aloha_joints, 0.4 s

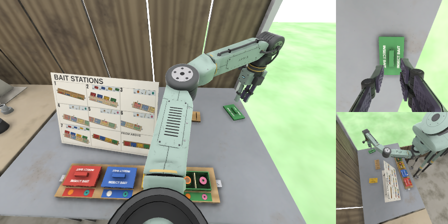R joints 13 103 87 63 -101 -98 98, 669 -454 105, 0 0 -100, 7 -100 0, 28. Torso joints 611. Base. Camera 236 -14 522, 69 -12 -72, -17 -98 0
[0.228, 1.798, 1.519, 1.106, -1.756, -1.715, 1.715, 0.24, 0.611, 0.000, 0.000, 0.000]

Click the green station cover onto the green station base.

[0.216, 1.758, 1.530, 1.133, -1.726, -1.684, 1.707, 0.24, 0.611, 0.000, 0.000, 0.000]
